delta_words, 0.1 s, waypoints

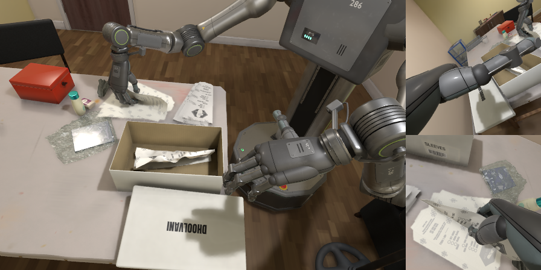R -235 615 773, 31 88 37, -38 47 -79, 6, tips 23 61 143, 25 84 149, 5 85 149, -15 82 144, -33 82 131. L 151 433 265, -17 99 0, 98 17 1, 83, tips 146 -24 50, 25 -124 148, 5 -125 149, -15 -125 145, -32 -83 130. Camera 1367, 5 74 67, 100 -7 0

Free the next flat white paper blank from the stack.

R left 3 up 3 near 7 tipaway 11 cw 1 tipright 5 open 1t500500500m500500500r500500500l500500500 L left 1 down 1 cw 1 open 1i500500500m500500500r500500500l502500499
